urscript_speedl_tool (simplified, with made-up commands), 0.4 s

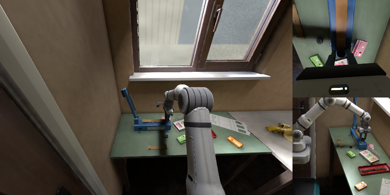R 176 583 626, 0 100 -1, -13 1 99, 35. Camera 688, 0 51 86, 100 0 0

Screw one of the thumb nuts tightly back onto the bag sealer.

speedl(in_tool([0.000, 0.000, 0.000, 0.01, 0.01, -2.03]), a=5)
rq_move(173)
